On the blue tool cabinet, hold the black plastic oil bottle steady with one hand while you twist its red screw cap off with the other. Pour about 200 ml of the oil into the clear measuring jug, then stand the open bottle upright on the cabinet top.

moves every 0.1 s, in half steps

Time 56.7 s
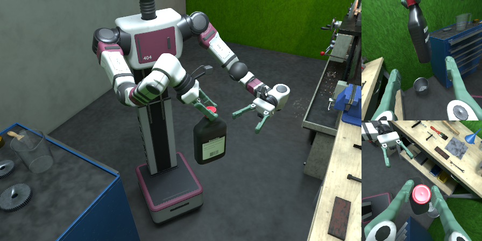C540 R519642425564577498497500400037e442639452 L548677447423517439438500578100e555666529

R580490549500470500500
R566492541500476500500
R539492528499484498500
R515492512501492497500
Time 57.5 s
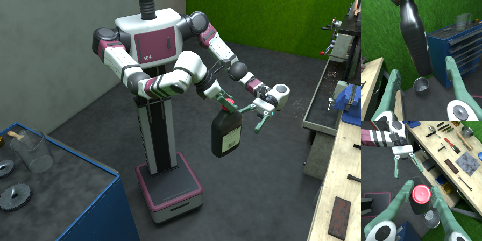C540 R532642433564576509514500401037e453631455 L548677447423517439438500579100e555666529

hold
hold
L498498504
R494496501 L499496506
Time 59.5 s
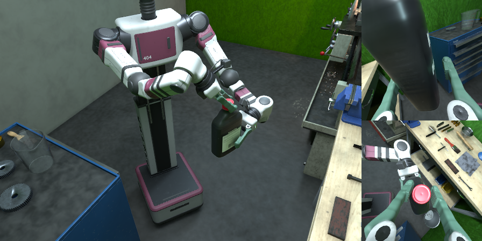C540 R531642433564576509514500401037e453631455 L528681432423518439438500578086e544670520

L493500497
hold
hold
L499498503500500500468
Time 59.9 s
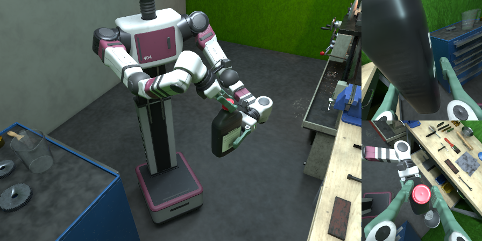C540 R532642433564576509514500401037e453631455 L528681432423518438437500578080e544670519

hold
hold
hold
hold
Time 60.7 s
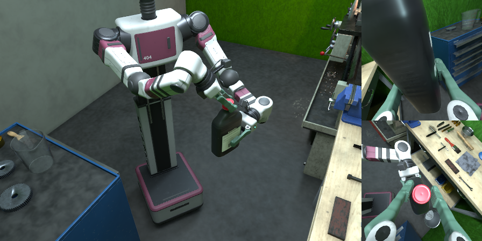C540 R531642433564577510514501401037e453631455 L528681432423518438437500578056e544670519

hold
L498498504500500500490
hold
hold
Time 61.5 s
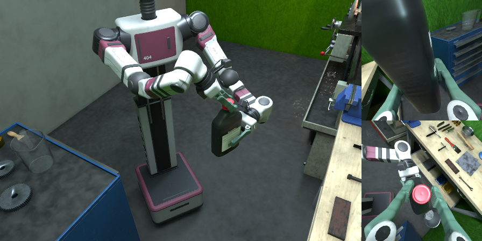C540 R532642433563577510514501401037e453630455 L528681432423518438437500578055e544670519

hold
hold
hold
hold
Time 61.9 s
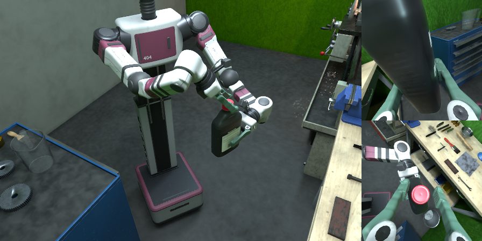C540 R532641433564577509514499401059e453630455 L528681432423518439437500578055e544670519

hold
hold
L498494501
R498500504499500503500 L501494502499500498500
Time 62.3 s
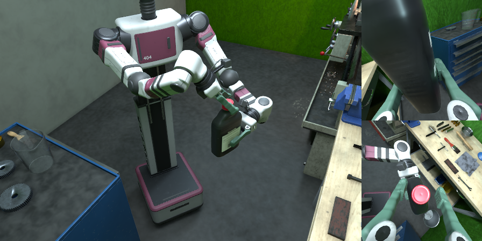C540 R532642433563577509514499401064e453631455 L528681432423518439437500578055e544670519

R498500504497502507500 L506496499497500495500
R497500502494506513500 L517494497495500489500
R493502500492510521500 L529494494493500478500
R493504500498526527500 L537492491490500473500
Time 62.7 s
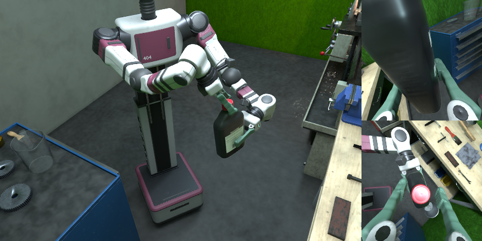C540 R531642432553584502508497400064e456628456 L532681430426525438438511578055e546667518

R493504500508552528500 L537488491490500473500
R491502501518572524500 L535486492491500475500
R492500503523584518500 L529484494492500479500
R493500500528588511500 L520488494495500484500
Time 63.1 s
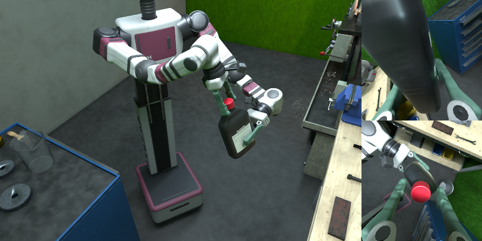C540 R530643432536593490452509413064e461621459 L540679428431534436442527577055e550662516

R494498501531586500500 L508492497497500492500
R497498502529584494500
R497500502530584491500 L498496501
R498498504529584489500 L499496503
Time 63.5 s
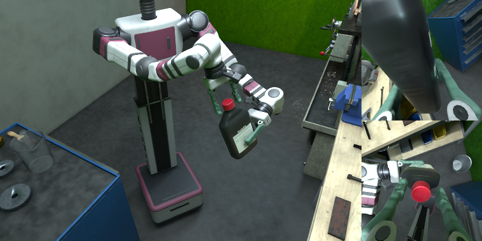C540 R529643432533594490411527464064e462619460 L541679427432536436443528577055e551661516

R498498504529584489500
R499498503530584491500
R499498503530586491500
R497498502530586491500
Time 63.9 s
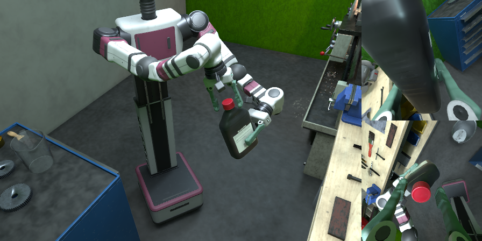C540 R529643432533594489412534532064e462619460 L541678428432535436443528577055e551661516

R497498502529584489500
R497498502529584489500
R498498504531584490500
R499498503531584490500
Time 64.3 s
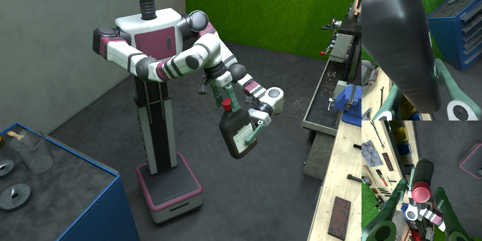C540 R529643432533594490454526585064e462619460 L541678428432535436442528577055e551661516

R499498503530584491500
R498498504530584491500
R498498504527582490500
R497498502524568492500
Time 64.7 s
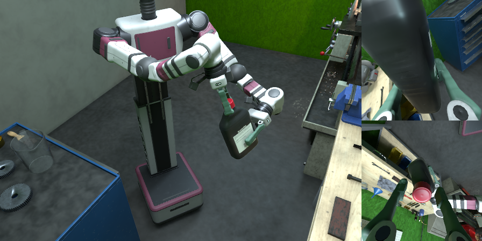C540 R529643432533594489515506599064e462619460 L541679428432535436442528577055e551661516

R497498502516544495500
R498498501508524497500
hold
hold
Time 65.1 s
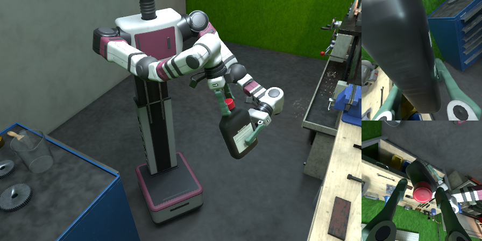C540 R529643432533594489530500595064e462619460 L541678428432535436442528577055e551661516

R498498504
hold
hold
hold
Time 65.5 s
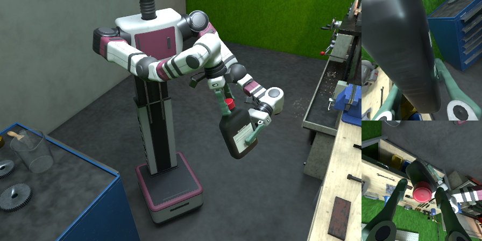C540 R529643432533594489530501595064e462619460 L541678428432535436442528577055e551661516

hold
R497498502 L497494502
L496494500
hold
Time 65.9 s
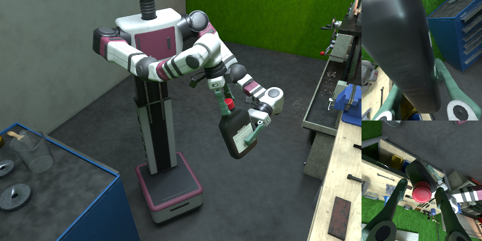C540 R529643432533594489530501595064e462619460 L540678427432535436442528577055e551661516

hold
hold
R498494504502500499500
R496492505502500499460
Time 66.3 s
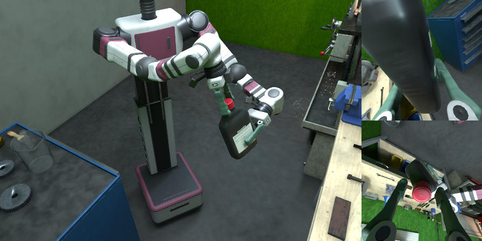C540 R529643432533594490530500595064e462619460 L540678427432535436442528577055e550661515

R495492503500500500460
R495496503500500500460
hold
R499498503500500500460
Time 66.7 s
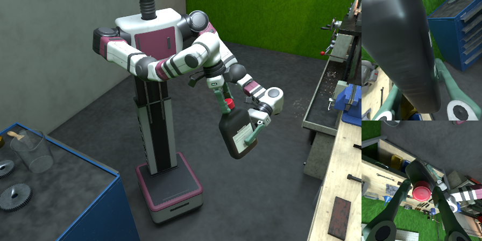C540 R528642432533594490530500595045e461619460 L540678427432535436442528577055e550661515

R499498503500500500460
R498498504500500500460
hold
hold
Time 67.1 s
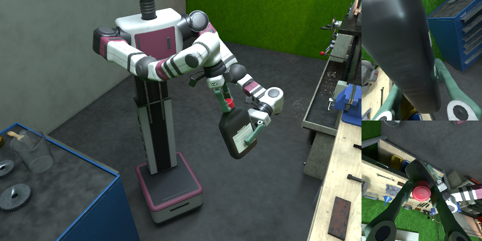C540 R529642432533594490530500595037e462618460 L540678427432536436443528577055e550661515

hold
R498498504500496500500
R499498503494480501500
R498498504486458504500
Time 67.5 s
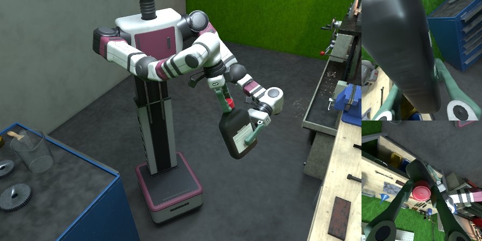C540 R529642432533594490519503598037e462618460 L540678427432535436442528577055e550661516

R498498504476434508500
R498498504470416509500
R497498502469408510500
R497498502469406510500 L499496503499500498500
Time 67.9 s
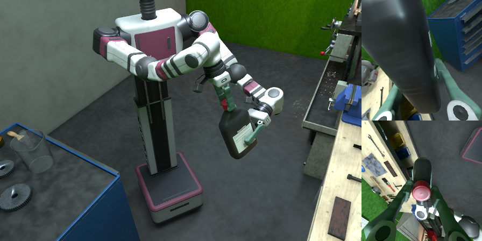C540 R529642432533594490457525587037e462618460 L540678427432535436442528577055e550661516

R495498503467406511500
R496498505467406511500
R496498505467406511500
R497498502468406513500
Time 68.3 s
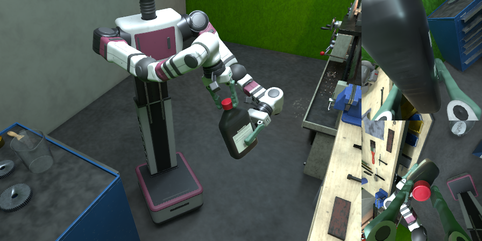C540 R529642432534593490411536528037e461619460 L540678427432535436443528577055e550661516

R497498502468408513500
R495498503467408511500
R495498503465408512500
R495498503466408514500
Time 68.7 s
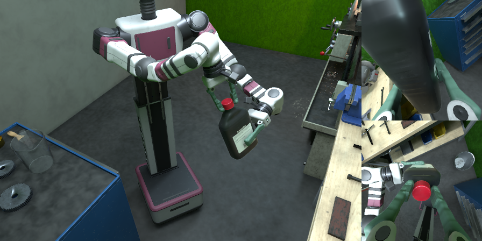C540 R529642432535593490415527454037e461619459 L540678427432535436443529577055e550661516

R495498503466408514500
R495498503465408512500
R495498503465408512500
R496498500465408512500
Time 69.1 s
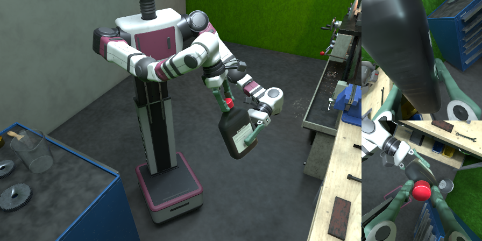C540 R529642432535593491467503406037e461619459 L540678427432535436443529577055e550661516

R496498500465408512500
R496498500464408513500 L499494503
R497496502464408513500
R497496502464408511500
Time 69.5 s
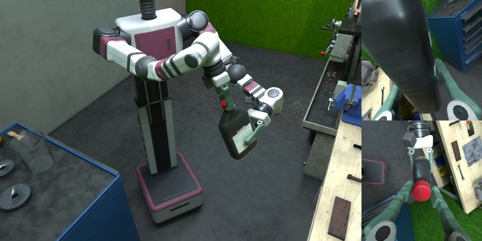C540 R528642432533594491538478410037e461618460 L540678427432536436443529577055e550661516

R497498502464406511500
R497498502464406511500
R498498501466408510500
R498498501466408510500
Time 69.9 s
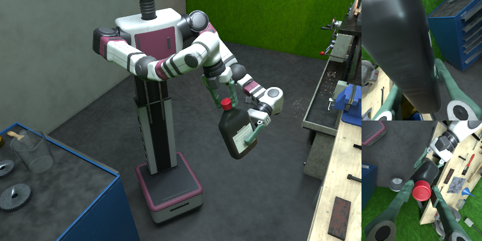C540 R528642432533594491587466465037e461618460 L540678427432536436443529577055e550661516

R498496501466408510500
R497496502466408510500
R498498504466406510500
R498498504468410508500
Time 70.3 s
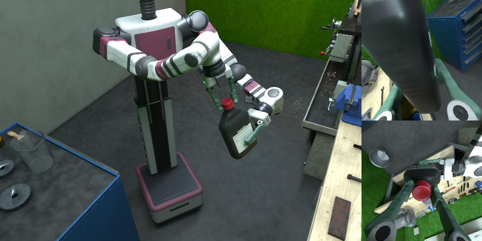C540 R528642432533594490588473539037e461618460 L540678427432536436443529577055e551661516

R499498503474426507500
R497498502480448506500
R497492502490472504500
R496490505
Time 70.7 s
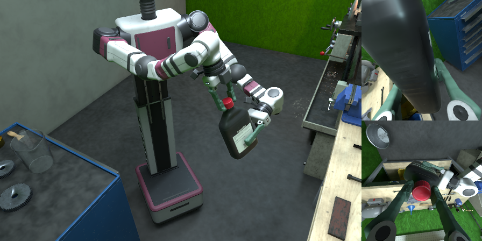C540 R528641432533594491570482569037e461618460 L540678427432536436443528577055e551661516

hold
R497496502
hold
hold
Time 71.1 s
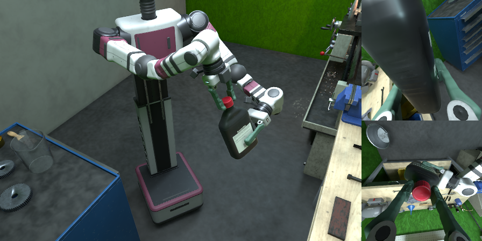C540 R528640432533594491571482569037e461617459 L540678427432536436443529577055e550661516

R498496504
R495490503
R489478505
R482470502501504497500
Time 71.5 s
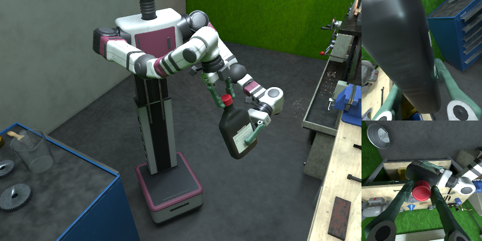C540 R527637432533594490571482568037e461616459 L540678427432536436443529577055e550661516

R470480486505512497500
R457498468510520496500
R443520451514530492500 L497496502
R435536437515538490500 L489498502501502502500
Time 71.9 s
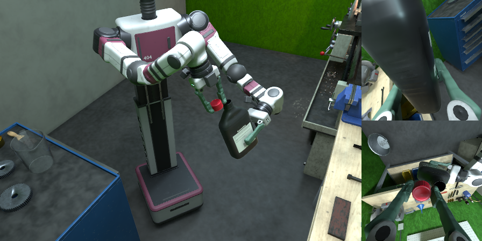C540 R517639424536593492581473552037e454619454 L540678428432536436443528577055e550661516

R429544436516542492500 L474498507502506503500
R425548441516542492500 L458498512503510508500
R423548449515540493500 L445498518504514510500
R421548453513540494500 L434498520505518508500
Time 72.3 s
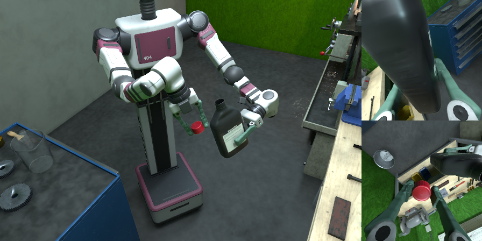C540 R500650410538592491591464520037e441629448 L530679430425534443448523582055e548664516

R417548458514540496500 L430498520506518510500
R415550461514540496500 L430500520506518510500
R412550465512540497500 L430500520506518510500
R411548471511538498500 L431500522505518511500
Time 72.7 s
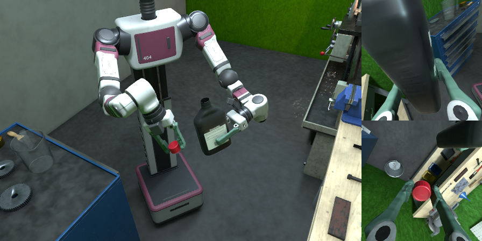C540 R481661401538592489591461487037e427639446 L515680434415530456459515590055e542667514

R408548477512538500500 L433498521505518511500
R407548483512538500500 L433498521506518510500
R407548487510538501500 L433500521506518510500
R406546493509536504500 L433500521506518510500
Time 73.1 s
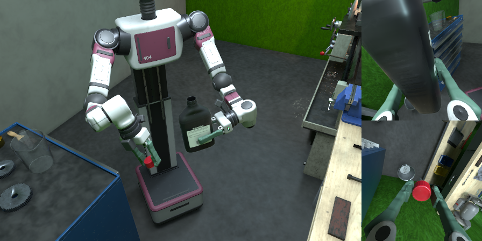C540 R460672397534593486583463458037e411646448 L500681438408525470471508595055e535669512

R403544499509536504500 L433500521506518510500
R401544503509536504500 L434498520506518510500
R401542508509536504500 L441498518505516511500
R402538514508536505500 L451498516504514510500
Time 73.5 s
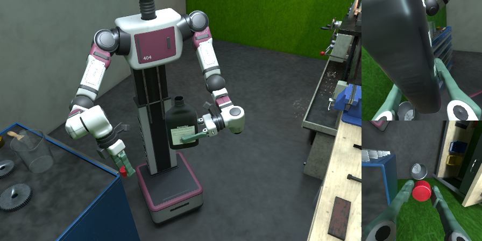C540 R438682398527595484568469434037e395652453 L486681442403518483483502599055e527670509

R401536519507536507500 L470498512503508505500
R402534524508536509500 L485498507501504502500
R403530530510536508500
R402526535508536509500
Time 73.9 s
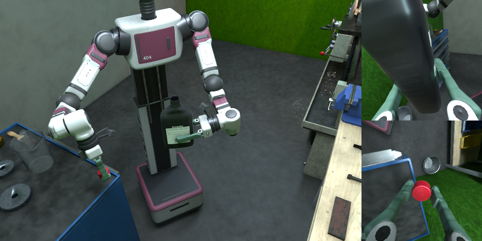C540 R416690403517597483548477416037e380653461 L482681443402517486486500599055e524670508

R402524540506534510500
R403522544507534512500
R406518549508534514500
R412518552510530513500
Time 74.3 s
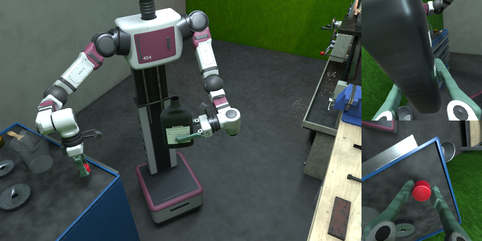C540 R395695413504599486526485405037e365650471 L482681443402517486486500599055e524670508

R432530545513524509500
R451540535515518505500
R473548521515510502500
R490550511514502500500
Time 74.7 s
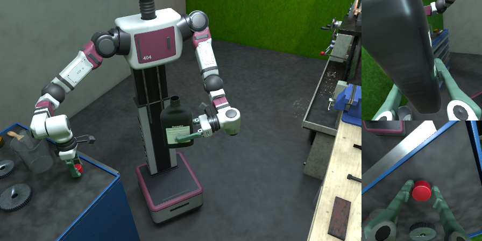C540 R385704420500600497516497401037e360651476 L482681443402517486486500599055e524670508

R498538504509500499500
R499524503
R499512503
R499504503500500500519
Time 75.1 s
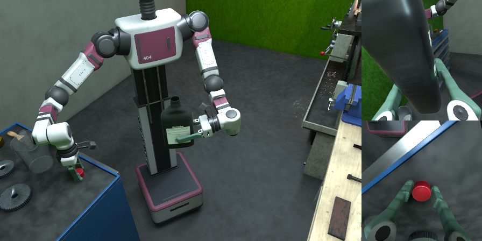C540 R385709420500600500516500401037e363654475 L483681442402517486486500599055e524670508

hold
hold
hold
hold
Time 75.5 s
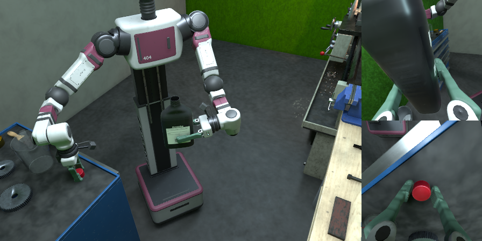C540 R385709420500600500516500401042e363654475 L483681442402517486486500599055e524670508

R499500503
hold
hold
hold
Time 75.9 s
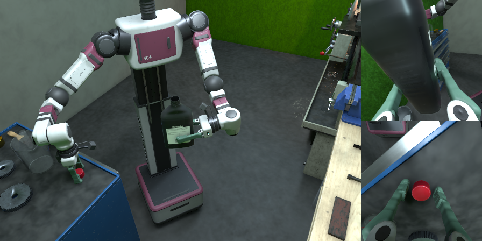C540 R385709420500600500516500401056e363654475 L483681442402517486486500599055e524670508

hold
R499496503
R499488503
R499468503496500500500
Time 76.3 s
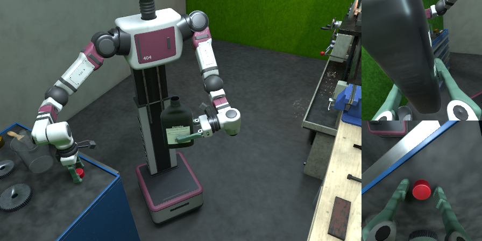C540 R385707420500600500516500401056e363654475 L482681442402517486486500599055e524670508

R502450503491500501536
R518446506488498496500
R538452507488496489500
R567474513494496475500
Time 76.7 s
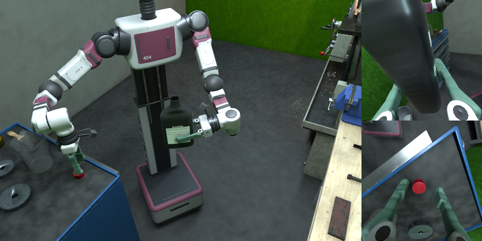C540 R391697421506599491517490402063e358648477 L482681443402517486486500599055e524670508

R590496519503494463500
R603502525507492455500
R607496528510492451500
R606486530511492450500
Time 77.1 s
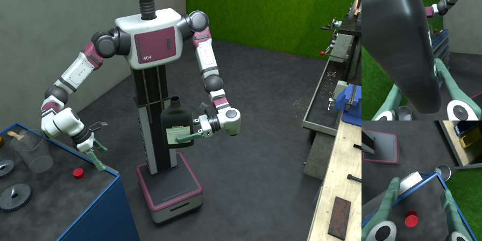C540 R414696426539592498519490402092e362654477 L483681442402517486486500599055e524670508

R606478533510492449500
R603468532511494446500
R597458531513496445500
R593446529513498442500
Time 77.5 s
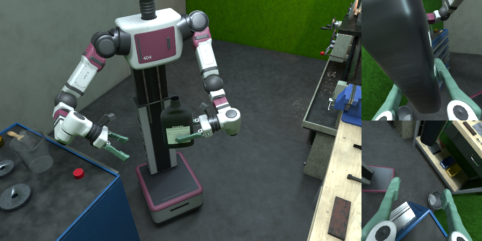C540 R437688433572569508519491402092e368663479 L483681443402517486486500599055e524670508

R586438529515500441500
R577432525517500440500
R568428521518502442500
R558432518517502447500
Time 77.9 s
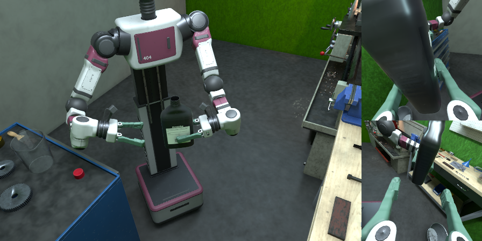C540 R453673438595530514515496401092e376672482 L482681442402517486486500599055e524670508

R554440515515502455500
R561462514510502470500
R567486517503502486486
R570500518500500496500
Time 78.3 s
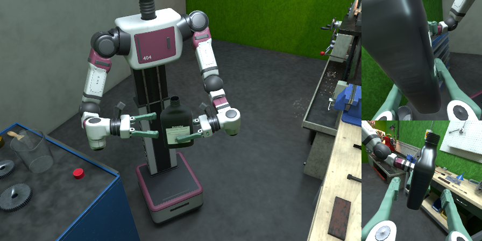C540 R467667441598511514514500401092e387679484 L482681442402517486486500599055e524670508

R566504515
R562506513
R556508510
R543504508
